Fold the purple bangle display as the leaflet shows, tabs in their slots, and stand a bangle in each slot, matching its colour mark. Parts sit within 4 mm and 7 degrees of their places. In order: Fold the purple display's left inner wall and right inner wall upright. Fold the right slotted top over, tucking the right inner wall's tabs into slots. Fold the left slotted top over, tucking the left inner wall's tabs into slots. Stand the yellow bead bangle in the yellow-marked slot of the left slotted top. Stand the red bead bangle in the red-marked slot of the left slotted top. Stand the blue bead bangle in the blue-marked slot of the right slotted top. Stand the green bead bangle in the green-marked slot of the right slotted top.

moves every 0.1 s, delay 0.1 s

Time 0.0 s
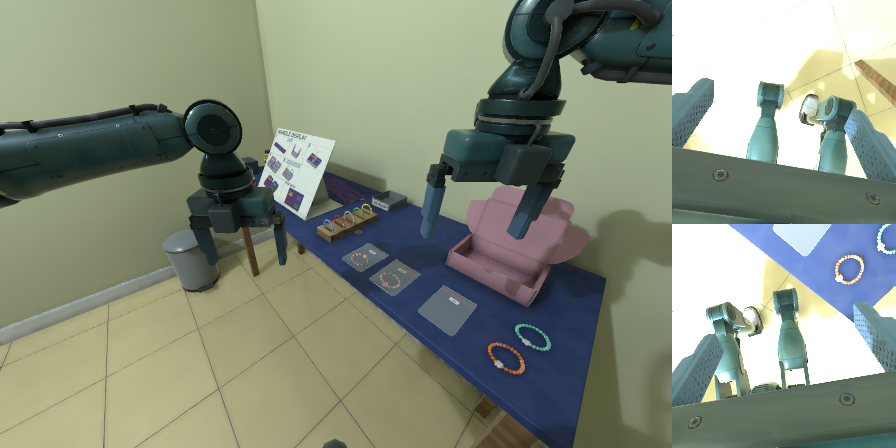C531 R545541314500600500600500502110e607499274 L460564327500600500600500502110e396521291

hold
R500498500 L500498500
R500493500e500493500 L500493500e500493500
R500487500e500486500 L500486500e500486500
R500481500e500481500 L500480500e500480500
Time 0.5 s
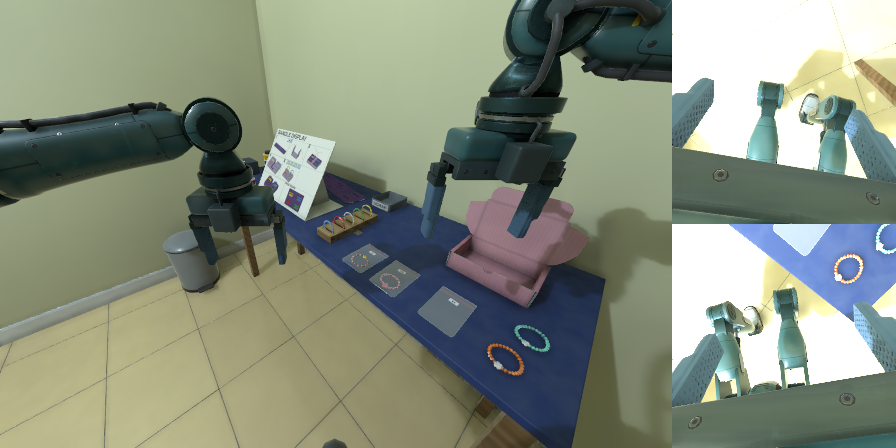C531 R545540314500600500600500502110e607500274 L460564327500600500600500502110e396521290

R500476500e499479500 L500476500e501478500
R500475500e499478500 L500476500e501478500
R500476500e500478500 L500477500e500479500
R500478500e500478500 L500479500e500479500
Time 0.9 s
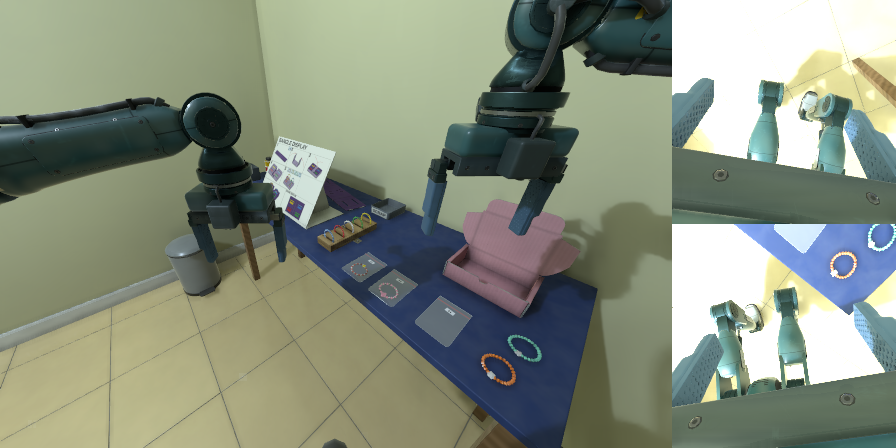C531 R545539314500600500600500502110e606500274 L460562327500600500600500502110e396521291

R500479500e500479500 L500479500e500479500
R500480500e500479500 L500479500e500479500
R500480500e500479500 L500479500e500479500
R500480500e500479500 L500480500e500479500
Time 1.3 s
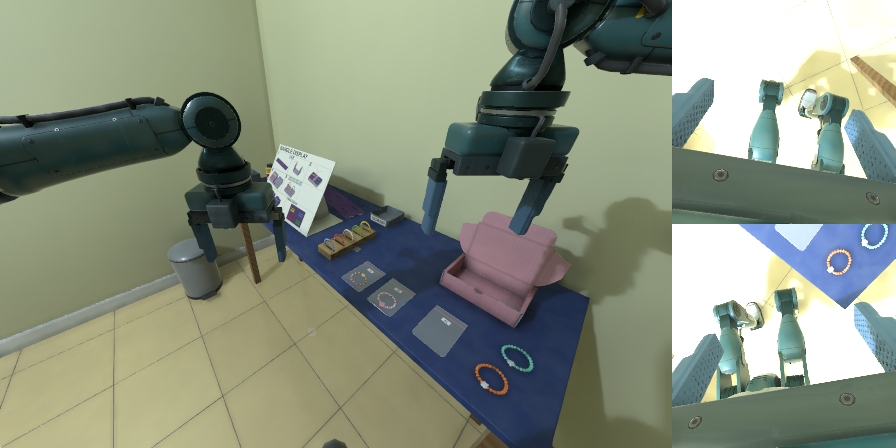C531 R545539314500600500600500502110e606499274 L460562327500600500600500502110e396520291

R500479500e500479500 L500480500e500479500
R500479500e500479500 L500479500e500479500
R500478500e500479500 L500478500e500479500
R500480500e500480500 L500480500e500480500
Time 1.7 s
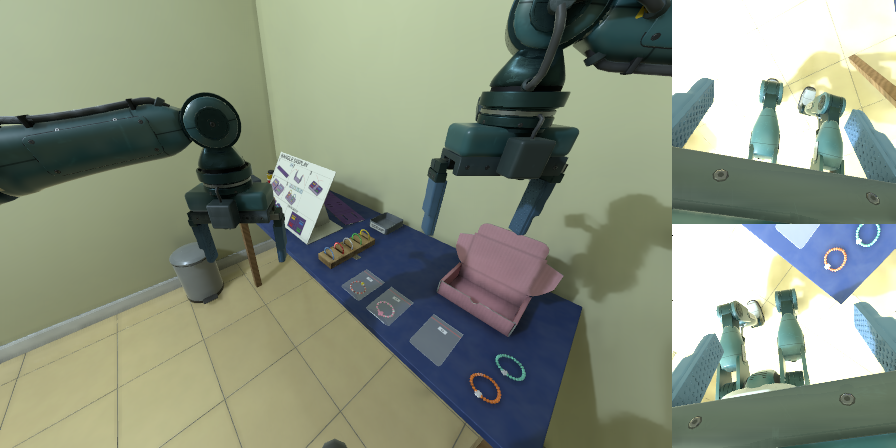C531 R545539314500600500600500502110e606500274 L460562327500600500600500502110e396521291

R500482500e500480500 L500482500e500480500
R500487500e501482501 L500487500e499482500
R500493500e501489501 L500493500
hold
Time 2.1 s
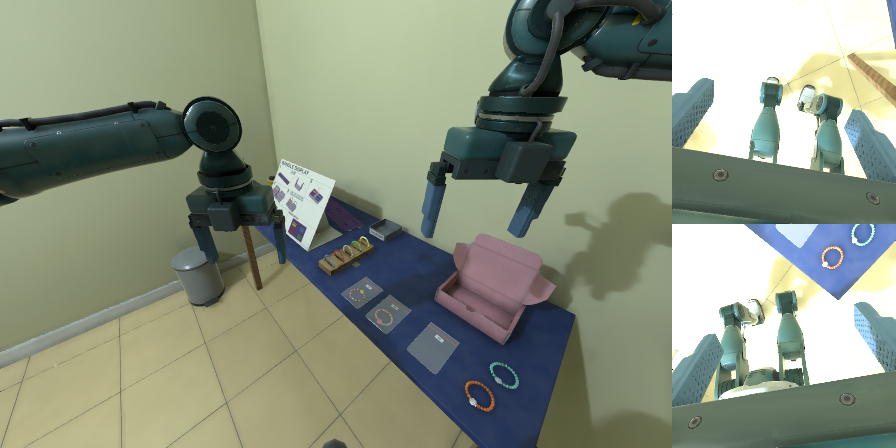C531 R545541314500600501600500501110e607500274 L460564327500600500600500502110e396521291

hold
hold
hold
R500499500
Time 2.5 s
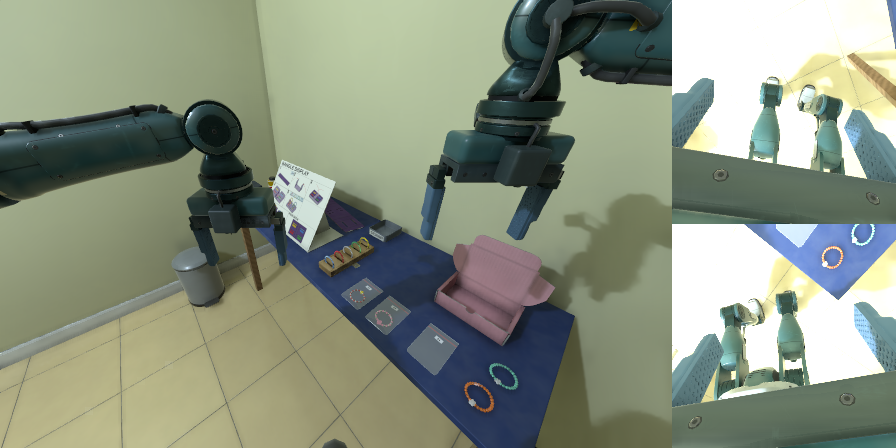C531 R545541314500600500600500501110e607500274 L460564327500600500600500502110e396521291

R500496500e500496500 L500496500e500497500
R500489500e500489500 L500489500e500490500
R500481500e500482500 L500481500e500482500
R500478500e500479500 L500478500e500478500
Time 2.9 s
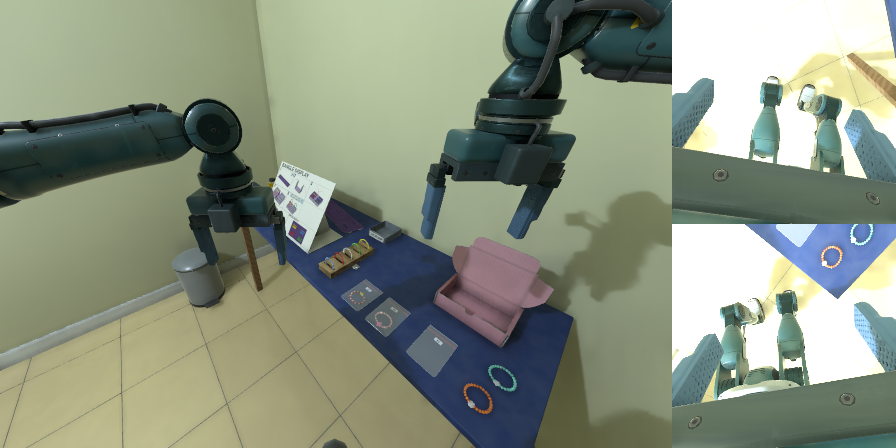C531 R545541314500600500600500502110e607500274 L460564327500600500600500502110e396522291

R500480500e500479500 L500480500e500479500
R500488500e500486500 L500488500e500487500
hold
hold
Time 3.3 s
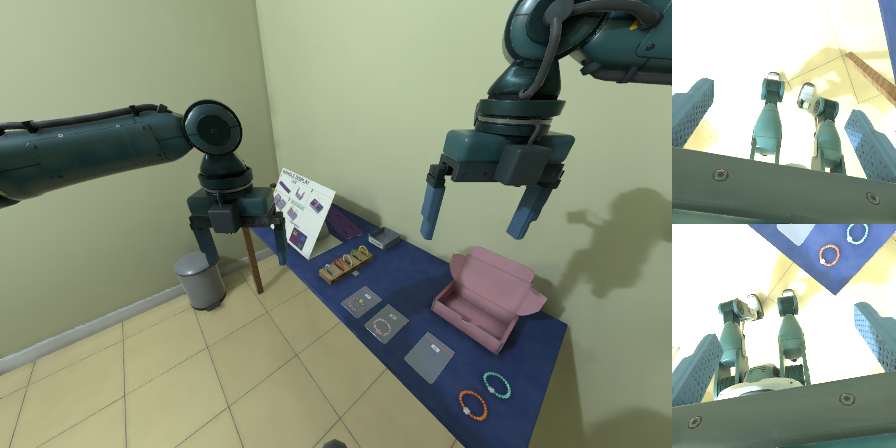C531 R545541314500600500600500502110e607500274 L460564327500600500600500502110e396521291

hold
hold
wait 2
B501501499
B502503498
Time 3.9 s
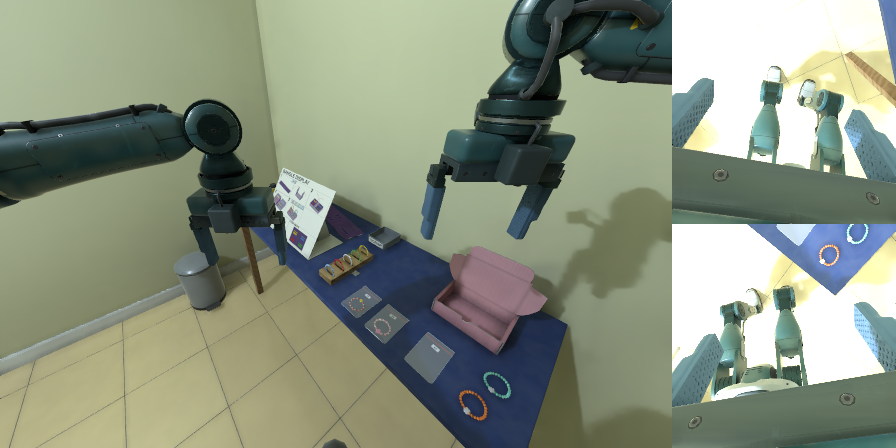C531 R545541314500600500600500502110e607499274 L460564327500600500600500502110e396521291

B503505497
B504507496
B505509495
B505511494
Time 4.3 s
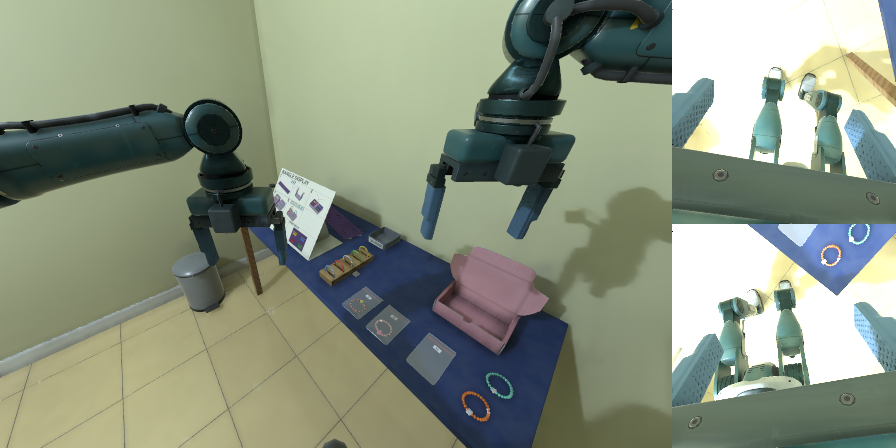C531 R545541314500600500600500502110e607499274 L460564327500600500600500502110e396521291

B506512494
B508514493
B509515491
B510517490
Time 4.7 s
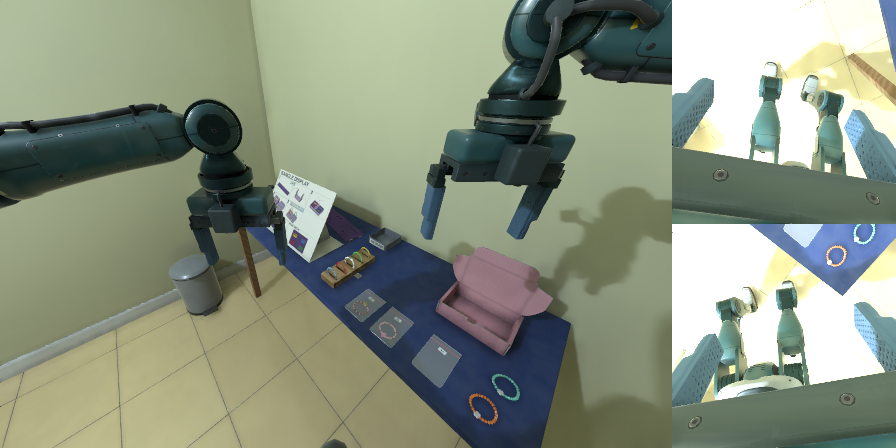C531 R545541314500600500600500502110e607499274 L460564327500600500600500502110e396521291

B510519489
B511520489
B512521488
B514523487
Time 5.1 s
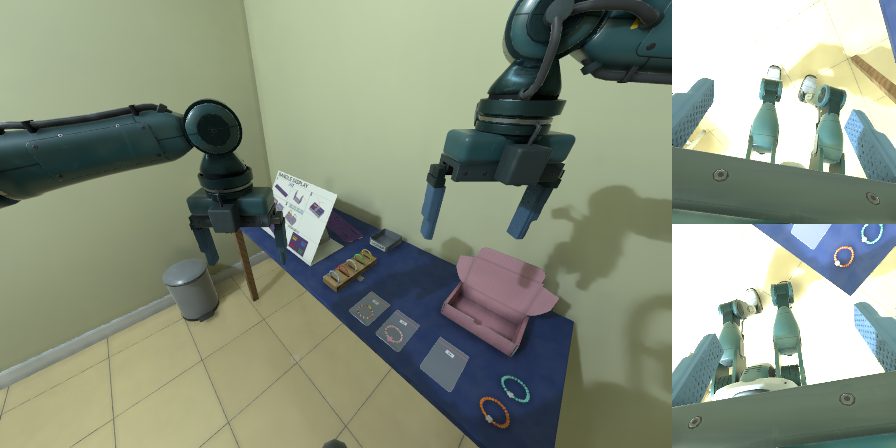C531 R545541314500600500600500502110e607499274 L460564327500600500600500502110e396521291

B514525486
B515526485
B515527484
B516529484
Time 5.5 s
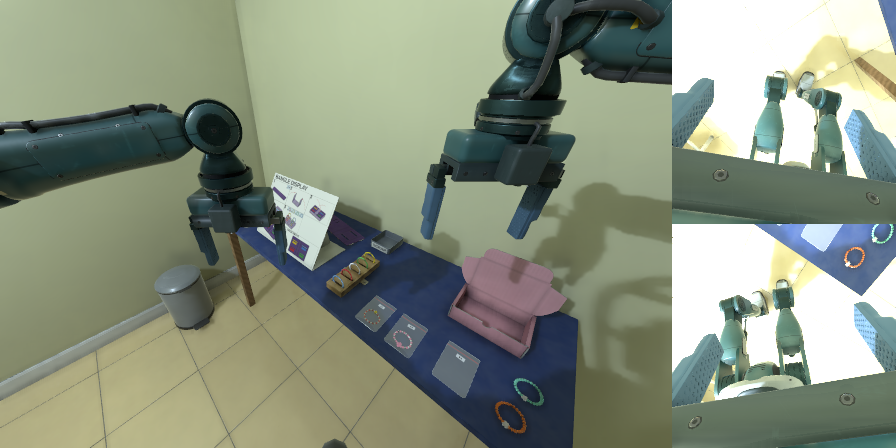C531 R545541314500600500600500502110e608499274 L460564327500600500600500502110e397521289

B517530483
B518531482
B519532481
B520534481
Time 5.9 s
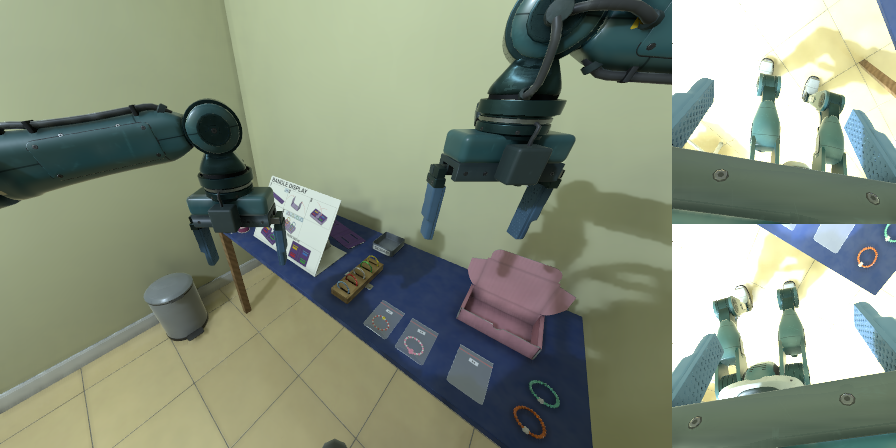C531 R545541314500600500600500502110e608499274 L460564327500600500600500502110e397521289

B520535481
B520535480
B521536479
B521537479
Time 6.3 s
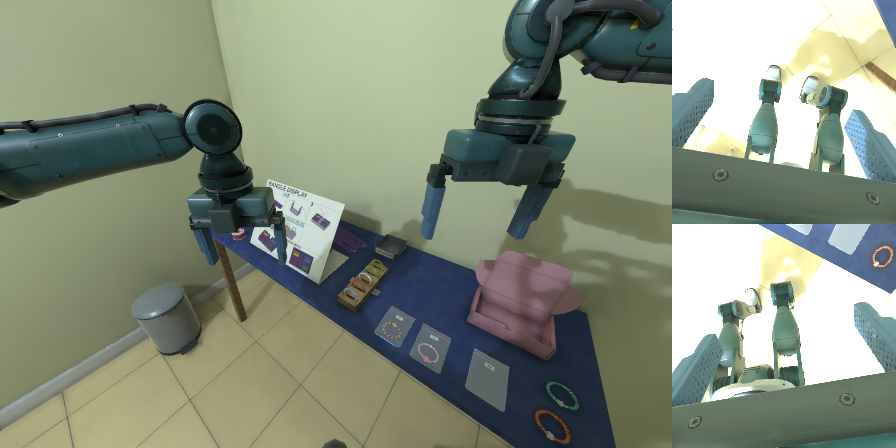C531 R545541314500600500600500502110e608499274 L460564327500600500600500502110e397521289

B522538478
B522539478
B522539478
B523539478
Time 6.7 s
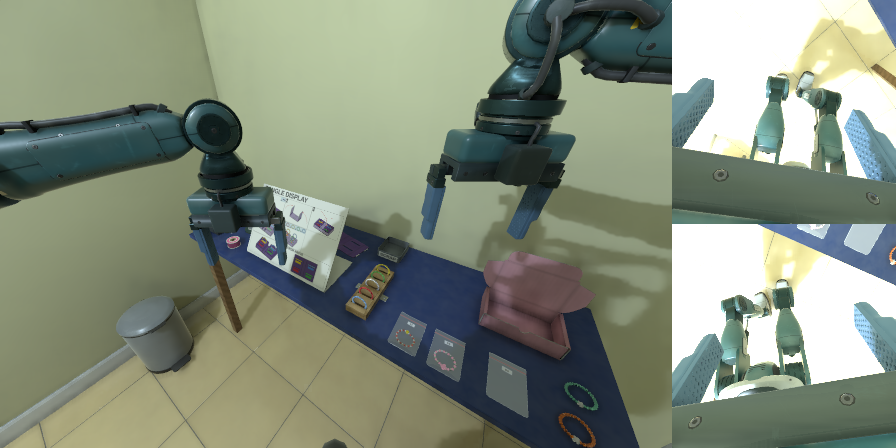C531 R545541314500600500600500502110e607499274 L460564327500600500600500502110e396521291

B524540477
B524541477
B523541476
B524541476
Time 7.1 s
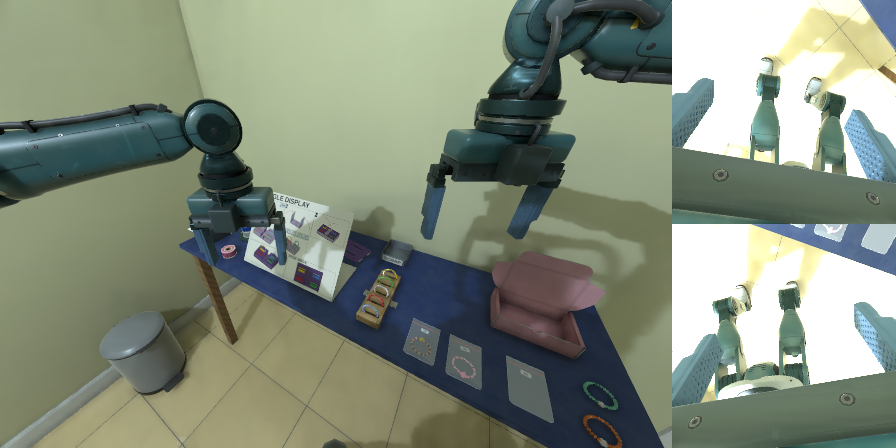C531 R545541314500600500600500502110e608499273 L460564327500600500600500502110e397521288

B524542476
B524542477
B524541477
B524541476
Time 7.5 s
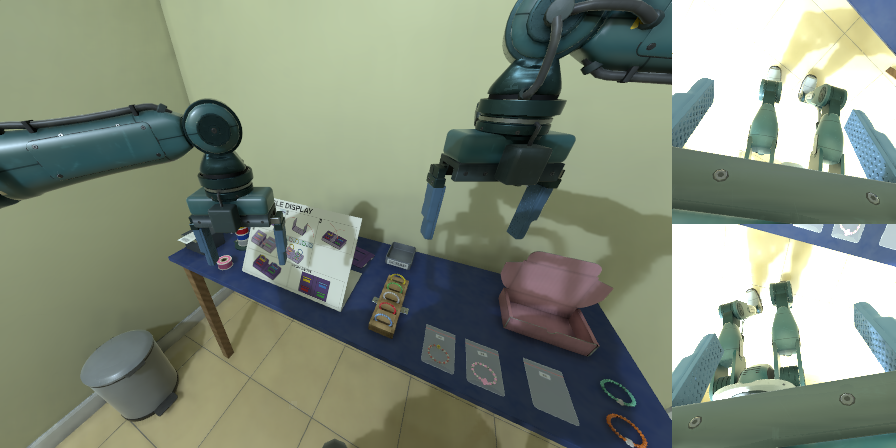C531 R545541314500600500600500502110e609499273 L460564327500600500600500502110e397521288

B524541476
B524541476
B524541477
B523541477
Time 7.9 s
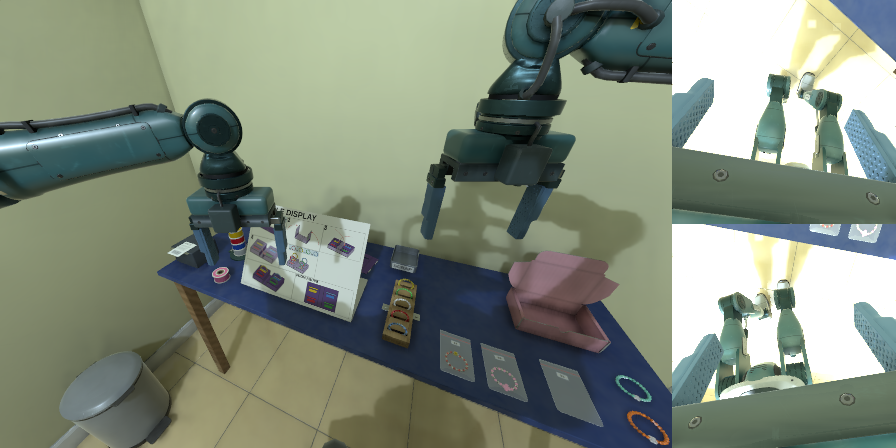C531 R545541314500600500600500502110e608499274 L460564327500600500600500502110e397521289

B523540477
B523540477
B523539478
B522539478
